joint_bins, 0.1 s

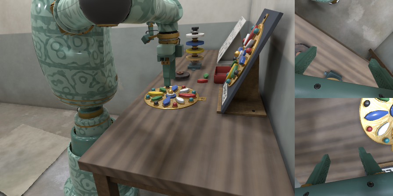R joints 112 67 -108 133 -121 99 -122, 371 -271 158, 0 0 -100, 38 92 0, 60. L joints 113 85 -93 132 137 -118 88, 353 359 221, 1 0 -100, 0 100 0, 110. Torso joints 283. Base. Camera 281 -929 388, 1 91 -41, 100 -5 -8

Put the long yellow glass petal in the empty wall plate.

done
